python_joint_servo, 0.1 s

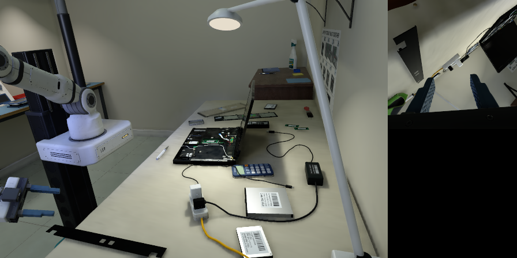R joints 80 53 99 56 84 61, 320 -409 93, 74 58 -35, -33 76 56, 54. Torso joints 454. Base. Camera 962 -798 505, -39 85 -35, 92 39 -9
arm.servo_j([1.395, 0.931, 1.734, 0.982, 1.463, 1.063])
arm.gripper.move(0.054)
torso.move(0.454)
base.move(0.000, 0.000, 0.000)

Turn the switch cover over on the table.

arm.servo_j([1.331, 0.908, 1.674, 0.867, 1.446, 0.890])
